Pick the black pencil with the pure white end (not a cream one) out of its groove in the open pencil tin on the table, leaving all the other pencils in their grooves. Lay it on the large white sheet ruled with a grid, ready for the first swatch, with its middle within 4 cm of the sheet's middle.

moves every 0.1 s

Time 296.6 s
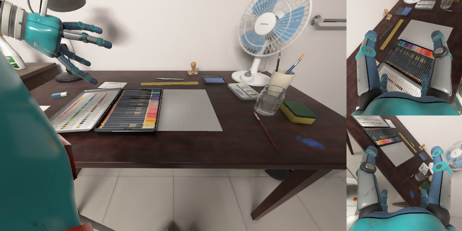C538 R564504275456542579590522538126t500427623i572500623m500572623r428500623e594531181 L447523347564554554576458451126t500573623i573500623m500427623r427500623e375513260

R500499500 L500499500
Li502500499r498500499
Li508500496r492500496
Li514500492r486500492
Li519500488r481500488
Li516500490r484500490
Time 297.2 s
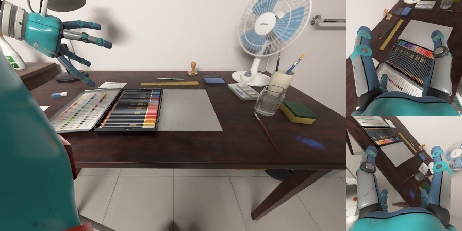C538 R565504275456542579590522538126t500427623i572500623m500572623r428500623e594531181 L447523347564554554576458451126t500573623i585500617m500427623r415500617e375513260

Li511500492r489500492
hold
hold
L500500499500501501500t500499500i502500499m500501500r498500499
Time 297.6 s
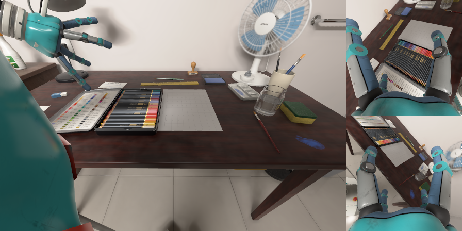C538 R565504275456542579590522538126t500427623i572500623m500572623r428500623e594531181 L447523347564554554576458451126t500573623i595500609m500427623r405500609e375513260

L503503497500505505500t500491500m500509500
L506507495500510508500t500488500m500512500
L508510495500513510500t500489500m500511500
L508511495501513511500t500492500m500511500
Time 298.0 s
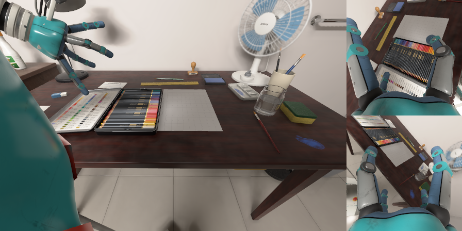C538 R565504275456542579590522538126t500427623i572500623m500572623r428500623e594531181 L449525345565559547574464443113t500563624i597500608m500437624r403500608e372510265

L509510495501513511500t500494500m500511500
L509510495500513511500t500495500m500511500
L509511495500512511500t500495500m500511500
L510512495501512511500t500494500m500511500
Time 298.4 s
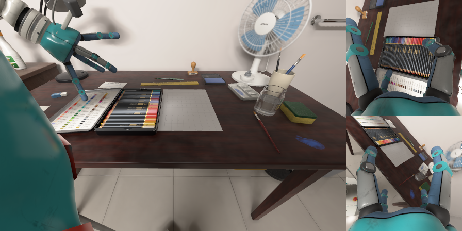C538 R565504275456542579590522538126t500427623i572500623m500572623r428500623e594531181 L453531343561571534565478428090t500554624i596500608m500451623r404500608e370506274

L511512495501513511500t500493500m500511500
L511512495500513511500t500492500m500512500
L511512494500512510500t500492500m500512500
L512512493500513510500t500492500m500512500
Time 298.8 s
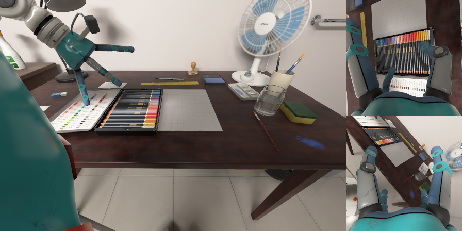C538 R565504275456542579590522538126t500427623i572500623m500572623r428500623e594531181 L458537340555580523553488416068t500545624i596500608m500464624r404500608e370503286

L512513491500513511500t500491500m500513500
L512513491501513511500t500488500m500513500
L512513490501513511500t500487499m500513499
L511512489500512511500t500487499m500507499
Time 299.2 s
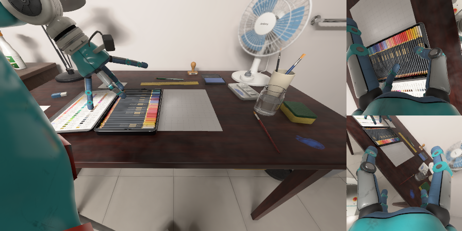C538 R565504275456542579590522538126t500427623i572500623m500572623r428500623e594531181 L463543337546588515539496408045t500535624i596500608m500476624r404500608e374500299

L510512488500512510500t500487500m500506500
L509512486500513510500t500488500m500504500
L508512486500513511500t500498499m500505498
L507512486500513511500t500492496i497500503m500516493r503500503
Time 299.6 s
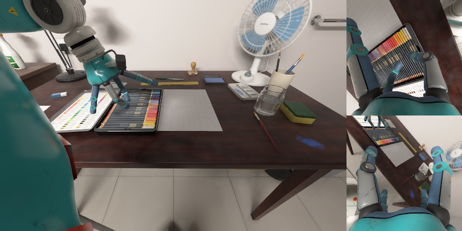C538 R565504275456542579590522538126t500427623i572500623m500572623r428500623e594531181 L467550330531595507518501402022t500519623i596500608m500484623r404500608e380498311

L505513488501512510500t500498499i499500500m500503499r501500500
L505514490501512510500t500491497i498500502m500509496r502500502
L504515493500508507500t500488495i496500503m500513492r504500503
L504515495500504503500t500501502i502500498m500493503r498500498
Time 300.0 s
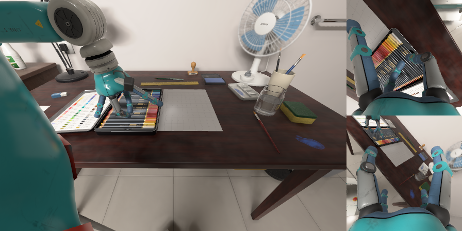C538 R565504275456542579590522538126t500427623i572500623m500572623r428500623e594531181 L469556326519598504502504400007t500513620i594500611m500493619r406500611e387500319

L502509496t500504502m500495503
Lt500506504m500488506
Lm500493503
hold
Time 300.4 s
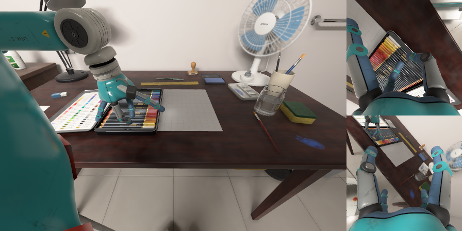C538 R565504275456542579590522538126t500427623i572500623m500572623r428500623e594531181 L470559325518598504500504400013t500515622i596500609m500489622r404500609e388502319

hold
hold
L499498500
hold
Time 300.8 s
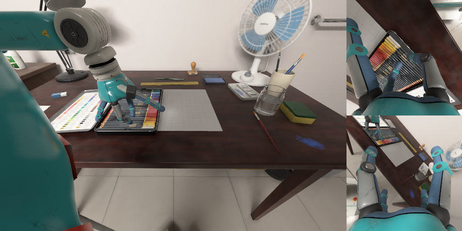C538 R565504275456542579590522538126t500427623i572500623m500572623r428500623e594531181 L469559325518598504500504400017t500515623i596500609m500485623r404500609e388502319

hold
hold
L499503500
L499508499500501499500
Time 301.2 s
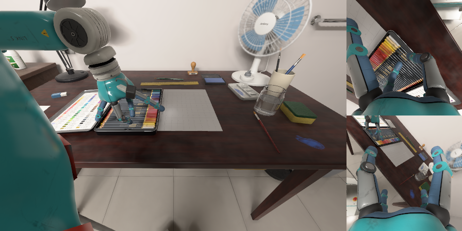C538 R565504275456542579590522538126t500427623i572500623m500572623r428500623e594531181 L469560325518598504500504400017t500515623i596500609m500485623r404500609e388502319

L499510499
L499510499
L500507500
L500504500
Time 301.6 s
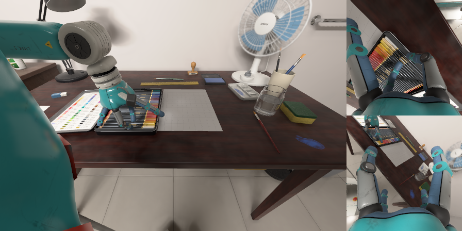C538 R565504275456542579590522538126t500427623i572500623m500572623r428500623e594531181 L469564325519598504499504400017t500515623i596500609m500485623r404500609e387504317

L500502500
L500502500
L500501500
L500501499
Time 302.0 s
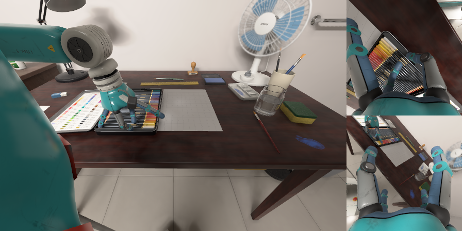C538 R565504275456542579590522538126t500427623i572500623m500572623r428500623e594531181 L469566325518598504499504400017t500515623i596500609m500485623r404500609e388505317

hold
L499499500
hold
hold
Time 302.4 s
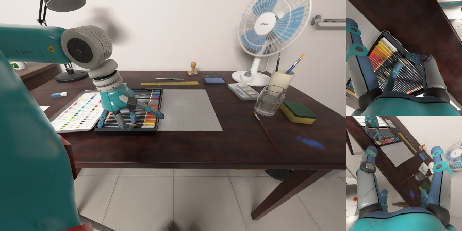C538 R565504275456542579590522538126t500427623i572500623m500572623r428500623e594531181 L469566325518598504499504400017t500515623i596500609m500485623r404500608e388505317

hold
L501497500
L501496500
L503497500
